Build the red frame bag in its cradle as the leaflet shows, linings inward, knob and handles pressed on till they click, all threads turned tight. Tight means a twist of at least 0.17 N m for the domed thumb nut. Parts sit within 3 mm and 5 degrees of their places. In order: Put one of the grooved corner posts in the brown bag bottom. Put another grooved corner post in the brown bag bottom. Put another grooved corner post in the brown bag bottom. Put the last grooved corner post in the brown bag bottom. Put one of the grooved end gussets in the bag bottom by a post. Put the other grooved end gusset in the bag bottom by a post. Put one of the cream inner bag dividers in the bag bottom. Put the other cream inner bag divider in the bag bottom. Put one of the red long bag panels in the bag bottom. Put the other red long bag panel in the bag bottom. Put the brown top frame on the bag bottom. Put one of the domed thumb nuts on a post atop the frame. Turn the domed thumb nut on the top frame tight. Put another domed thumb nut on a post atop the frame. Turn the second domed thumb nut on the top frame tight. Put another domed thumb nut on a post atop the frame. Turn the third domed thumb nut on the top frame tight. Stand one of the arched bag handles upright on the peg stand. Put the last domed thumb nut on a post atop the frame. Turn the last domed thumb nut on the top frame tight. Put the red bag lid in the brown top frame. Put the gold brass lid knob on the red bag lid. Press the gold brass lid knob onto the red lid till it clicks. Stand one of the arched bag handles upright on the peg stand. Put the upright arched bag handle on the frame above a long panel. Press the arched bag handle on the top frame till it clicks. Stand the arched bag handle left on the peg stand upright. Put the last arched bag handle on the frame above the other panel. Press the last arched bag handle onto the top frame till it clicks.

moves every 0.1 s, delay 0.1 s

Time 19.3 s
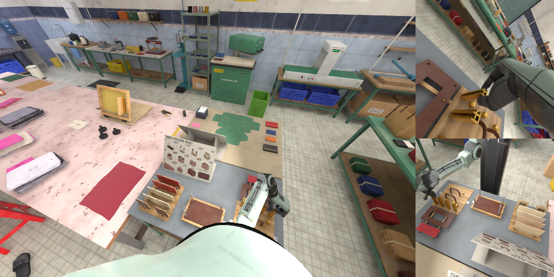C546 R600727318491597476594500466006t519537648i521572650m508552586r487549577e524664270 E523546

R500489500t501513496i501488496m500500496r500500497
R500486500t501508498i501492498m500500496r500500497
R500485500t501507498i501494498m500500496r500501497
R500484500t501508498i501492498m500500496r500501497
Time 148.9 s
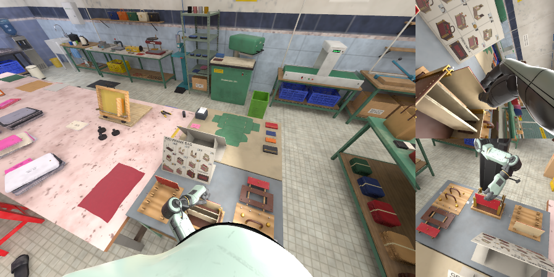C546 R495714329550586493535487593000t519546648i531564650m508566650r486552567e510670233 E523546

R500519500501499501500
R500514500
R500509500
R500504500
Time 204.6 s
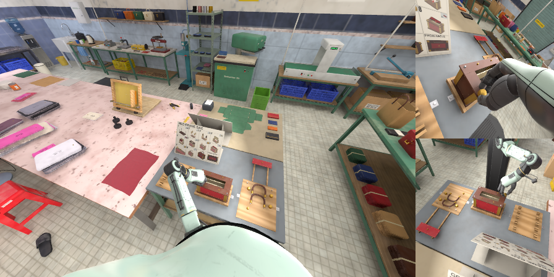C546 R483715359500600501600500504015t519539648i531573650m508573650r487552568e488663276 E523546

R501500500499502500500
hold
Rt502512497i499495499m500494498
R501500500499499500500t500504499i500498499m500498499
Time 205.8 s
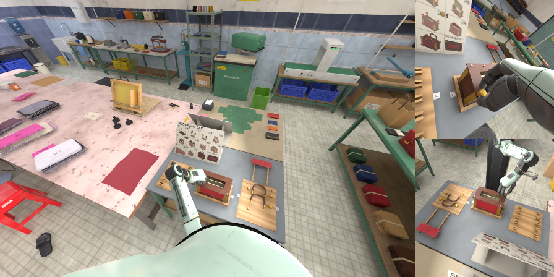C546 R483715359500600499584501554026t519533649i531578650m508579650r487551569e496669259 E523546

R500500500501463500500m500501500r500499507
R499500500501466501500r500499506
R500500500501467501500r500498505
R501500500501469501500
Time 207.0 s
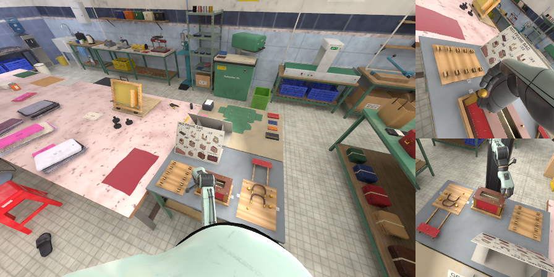C546 R483715358500600500457500590031t519531649i531580650m508581650r487549580e503670249 E523546

R500500501499469500500
R501499501499467500500
R501500501499464501500
R501500501499461501500
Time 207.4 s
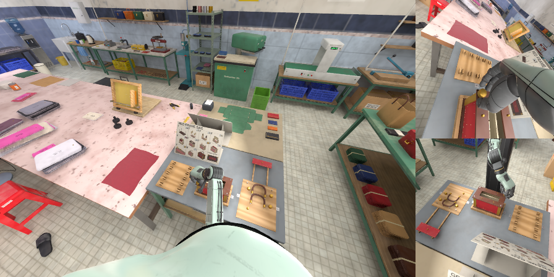C546 R483715359500600501419500559031t519531649i531580650m508581650r487549580e505668262 E523546

R500500500499459500500
R500500500499457500500
R500499501499455500500
R500499501499455499500
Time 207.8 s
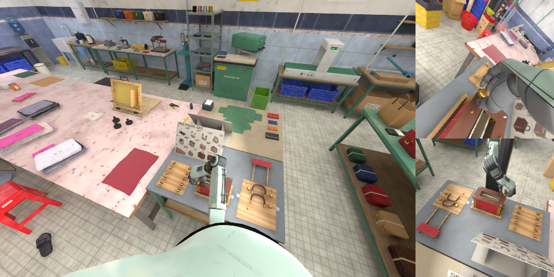C546 R483715359500600501400500498031t519531649i531580650m508581650r487549580e506662281 E523546

R500499501499458499500
R499499500499474500500
hold
R500500498499499499500
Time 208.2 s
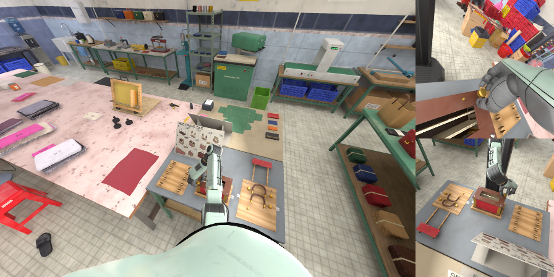C546 R483715359499600501413499451031t519531649i531580650m508581650r487549580e505657292 E523546

hold
Rt501502500i499499500m500497500
R500500501500501500500t501505500i499496500m500494500
R500501501
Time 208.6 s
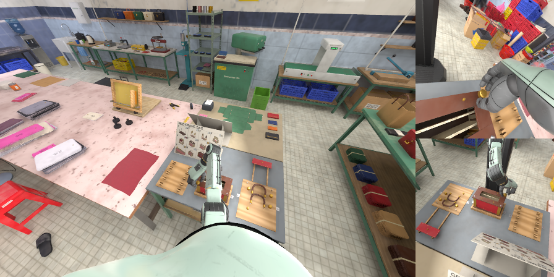C546 R483715359500600500413500451029t519532649i531580650m508580650r487549580e505657292 E523546

R500501500500502500500t500505500i500496500m500494499
R500500499500503500500t500504500i500496500m500496499
R500499499500504500500t500499500i500496500m500497500
R500500500500507500500t500503499i500500499m500499499
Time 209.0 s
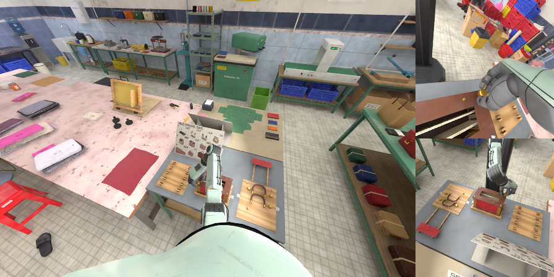C546 R483715359500600500411500455019t519536649i530574650m508574650r487549580e505658291 E523546

R501500500500522500500t501508497i500499499m500496498r500500497
R501500500500538500500t501512497i500498499m500495498r500500496
R501500499500544500500t501510497
R500499498501545500500t501510498i499496499m499494498r500500497
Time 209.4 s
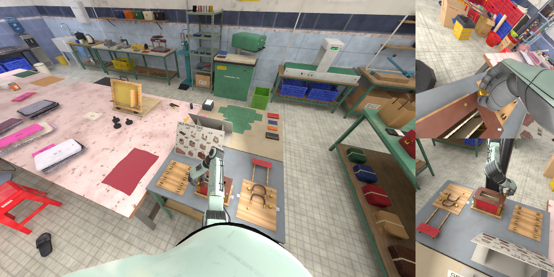C546 R483715359500600499400500494017t519538648i531574649m508574650r487549577e507664278 E523546

R500500498501544500500t502511497i499495498m499493497r500500497
R500500499500541500500r500500497
R500500499501539500500t502511497i499494499m500492497r500500497
R500499499501536500500r500501497
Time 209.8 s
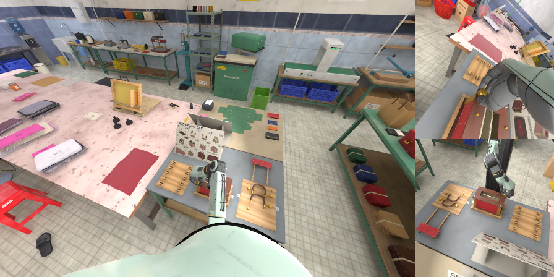C546 R483715359500600499417501555016t519539648i531574649m508574650r487549573e505669259 E523546

R500499499501533500500r500501497
R500500500501531500500
R500500500501530499500r500501497
R500500500501529499500
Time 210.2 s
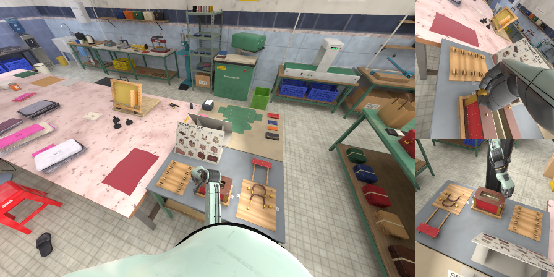C546 R483715359499600499454500589016t520538648i531574650m508574650r487550570e503670248 E523546

R500499500501528500500
R500499500500527500500r500501499
R500500500500527499500
R500500500500527499500
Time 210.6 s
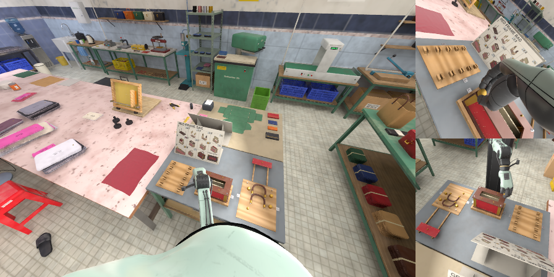C546 R483715359500600500495500600016t520538648i531574650m508573650r487551568e503670245 E523546

R500499500500528500500
R500500500500528500500
R500500500500529500500
R500499500500532500500
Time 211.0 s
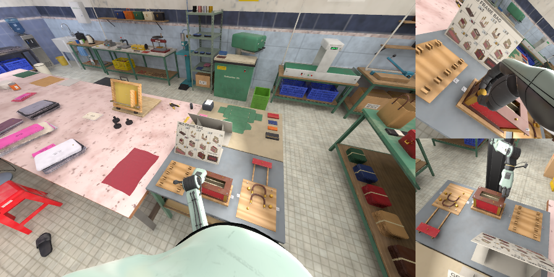C546 R483715359500600500537500593016t520538648i531574650m508573650r487551568e501670248 E523546

R500500500500533500500
R500500501499536499500
R500499501499539499500
R500500501499541500500
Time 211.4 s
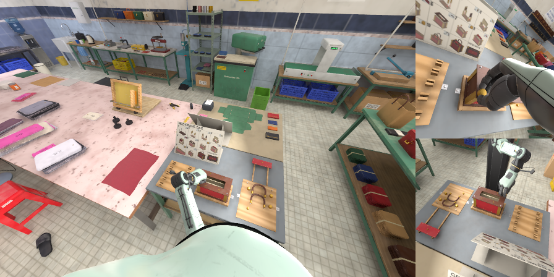C546 R483715359500600500580500561016t520538648i531573650m508573650r487551568e495668261 E523546

R500500501499543500500
R500499500499542500500
R501499500499528500500
hold
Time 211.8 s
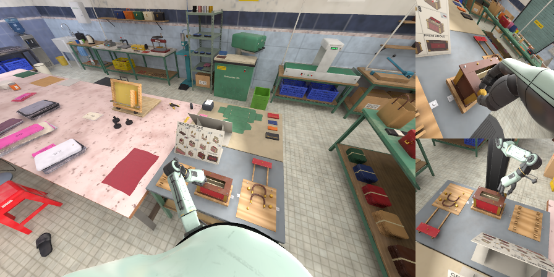C546 R483715359500600501600500503016t520538648i530573650m508573650r487551568e488663275 E523546

hold
hold
Rt501507498i500497499m500497498
R500499500500498500500t500501500i500499500m500499500
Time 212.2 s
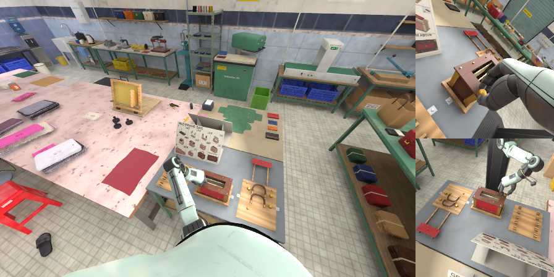C546 R483715359500600500600500500016t520538648i530573650m508573650r487551568e488663276 E523546

R500499500500495500500t500499500i500501500m500501500
R500499500500491500500
R500499500500477501500t500499500i500501500m500501500
R500500500500462501500i500502500m500501500
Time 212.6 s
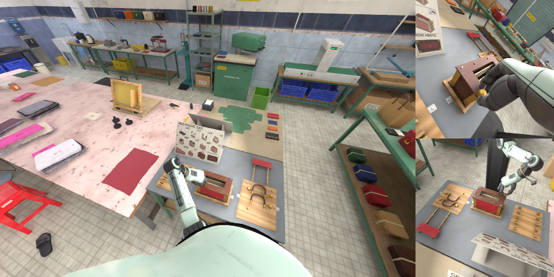C546 R483715359500600500599500512020t520536649i531574650m508574650r487551568e490665271 E523546

R500500499500457500500t500496500i500505500m500505500
R500500498501459500500t500495500i500506500m500507500r500498505
R501500499501461500500r500497508
R501501500501463500500t500499500m500502500r500498509
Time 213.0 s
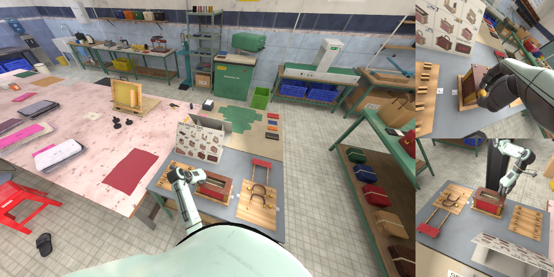C546 R483715359500600499573500568029t520532649i531579650m508580650r487550570e498669255 E523546

R500501500501466501500r500499507
R500500499501468501500
R500500499501469501500r500500503
R500500500500471501500
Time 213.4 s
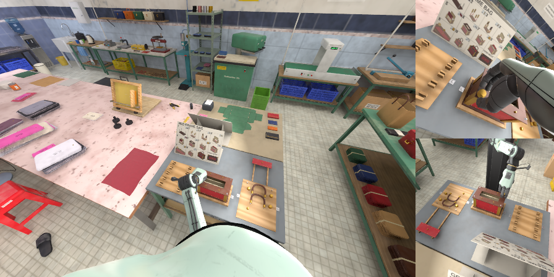C546 R483715359500600500530500595030t520531649i531580650m508581650r487548578e502670246 E523546

R501500500500472500500
R501500500501472500500
R500500500501472501500
R500500500500472501500
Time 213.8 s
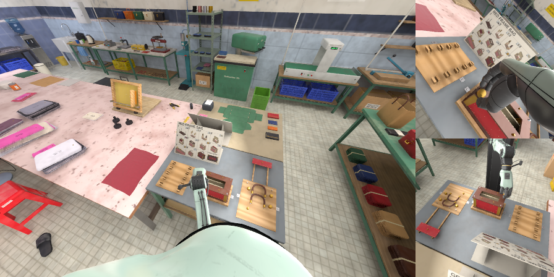C546 R483715358501600500487500599030t520531649i531580650m508581650r487549580e503670245 E523546

R501500500500473501500
R501500501500472501500
R500500501499469500500
R500500500499468500500
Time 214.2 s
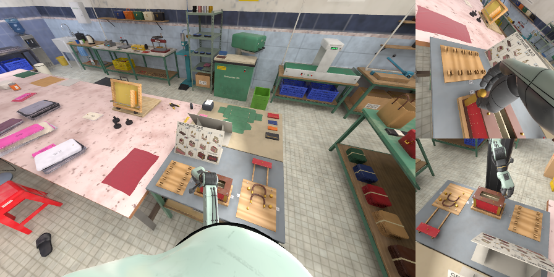C546 R483715359500600500446500584030t520531649i531580650m508581650r487549580e503670252 E523546

R500500500500467500500
R501500500500464500500
R501500501499461500500
R500500501499459500500
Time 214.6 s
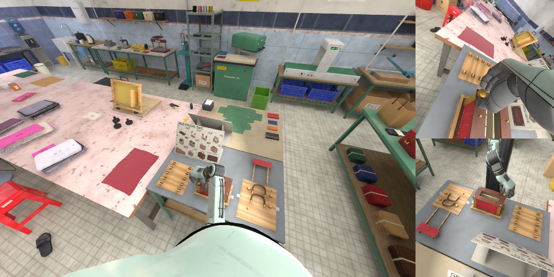C546 R483715359500600501410500545030t520531649i531581650m508581650r487549580e506667267 E523546

R500500501499457500500
R500500501498455500500
R500499500498455499500
R500499500499459499500
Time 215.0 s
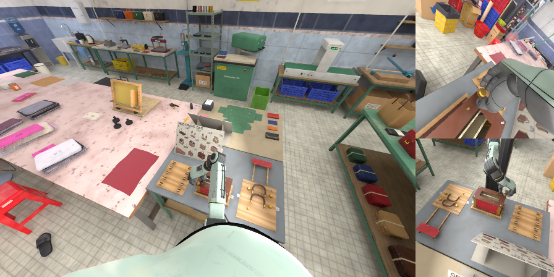C546 R483715359500600501402500480030t520531649i531580650m508581650r487549580e506660286 E523546

R499499500499476500500
R500499499499492500500
R501500498499499499500
hold
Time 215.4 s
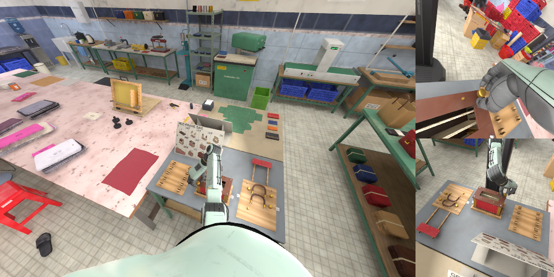C546 R483715359499600500413499451030t520531649i531581650m508581650r487549580e505657292 E523546

Rt500502500i500498500m500498500
R499500501t500505500i500495500m500495500
R499501501500501500500m500495500
R500500500500502500500t500504500i500495500m500495500
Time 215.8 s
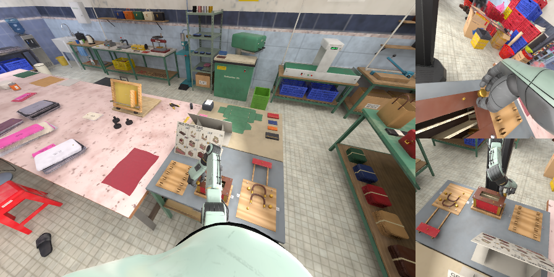C546 R483715359500600500412500452024t520534649i531578650m508578650r487549580e505657292 E523546

R501500499500503500500t500504500i500495500m500495500
R500500499500504500500t500504500
R500500500500509500500t500503499i500499499m500498499
R501500500500524500500t501508498i499497499m500497498r500500497
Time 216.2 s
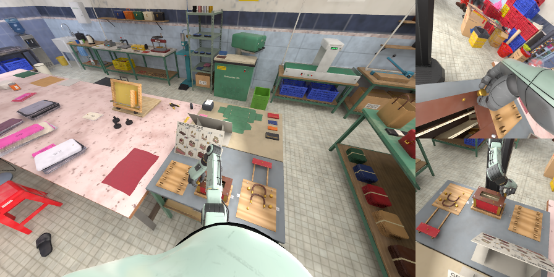C546 R483715359500600500410500457018t519536649i531574650m508574651r487549580e505658290 E523546

R501500499500538500500t502512496i499496498m500495497r500500496
R500500499501544500500t502512496i499494498
R500500499501545500500i499493498m500494498r500500497
R500500499501543500500r500500497
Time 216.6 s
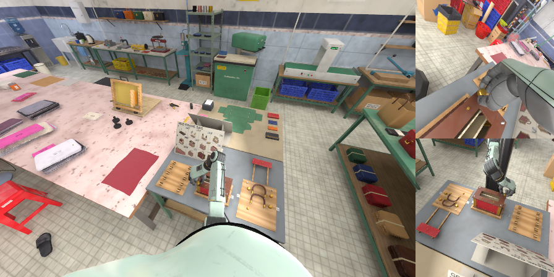C546 R483715359500600500401500513016t519538648i531574650m508573649r487549576e506666272 E523546

R499500499501540500500t502511497r500500497
R499500500501539500500r500500497
R500500500501536500500t502512497r500501497
R500499499501532500500
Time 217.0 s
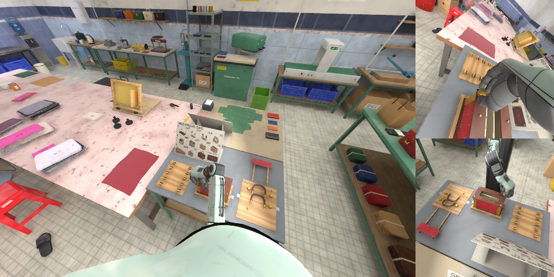C546 R483715359500600499427500568016t519538648i531573650m508573650r487549572e504669255 E523546

R499500500501530500500r500501497
R499500500500529499500
R499499500500528499500
R499500500501528499500r500501498
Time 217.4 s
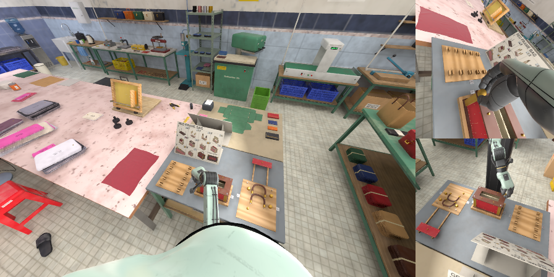C546 R483715359500600499465501594016t519538648i531573650m508573650r487550569e503670247 E523546

R499500500501527500500
R499500500501527500500
R500500500500528499500
R500500501500528499500
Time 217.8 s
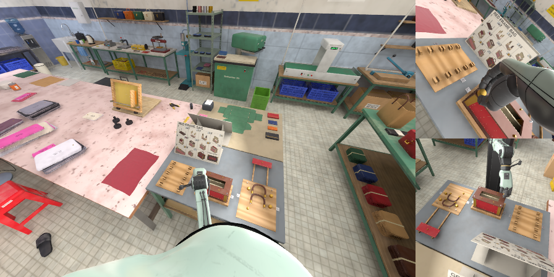C546 R483715358499600500507500600016t519538648i531573650m508573650r487551567e503670245 E523546

R499500501500528499500
R499500500500529499500
R500500501499532500500
R500500501499534500500
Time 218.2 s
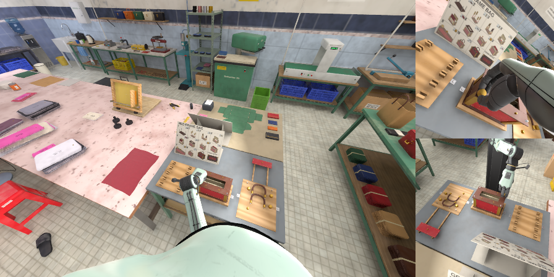C546 R483715359499600501549500587016t519538648i531573650m508573650r487551567e500670251 E523546

R499500501499536499500
R499500501499539499500
R500500501499541499500
R500500501499543499500
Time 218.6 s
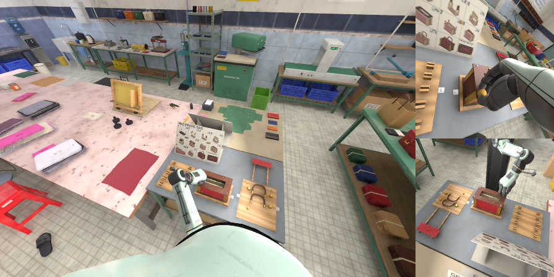C546 R483715359499600501589500546016t519538648i531573650m508573650r487551567e493667265 E523546

R500499501499542500500
R500499501498526500500
R500499501498509500500
Rt503512497r500501500
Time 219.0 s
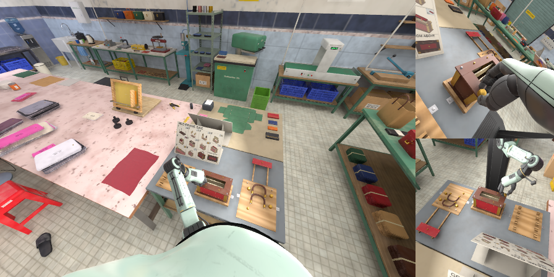C546 R483715359500600500600500500016t519538648i531573650m508573650r487551567e488663276 E523546

R501499499
Rt503509498i499496499m500496498
R500499500500499499500t500503499i500499499m500499499
R500499500500498500500t499500500i500501500m500501500r500499500
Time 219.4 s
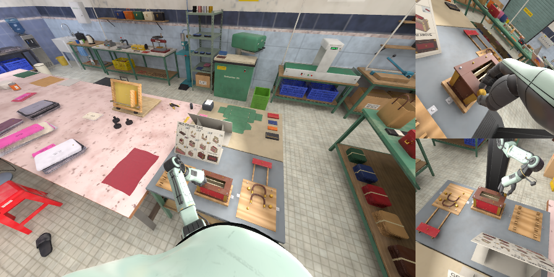C546 R483715359500600500600500500016t520537648i531573650m508572650r487552567e488663276 E523546

R501499500500495500500t499499500m500501500
R501499500500491500500m500501500
R500500500500477500500t499500500i500501500m500501500
R500500499500463500500t499498500i500503500m500504500
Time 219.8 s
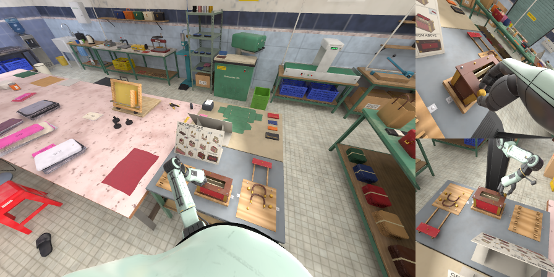C546 R483715359500600500599500512020t519536649i531574650m508574650r487551567e490665271 E523546

R500500498500458500500t500495500i500506500m500508500r500499503
R500500499501458500500r500499506
R500500500501460500500m500503500r500498509
R501500500501464501500t501500500r500498508
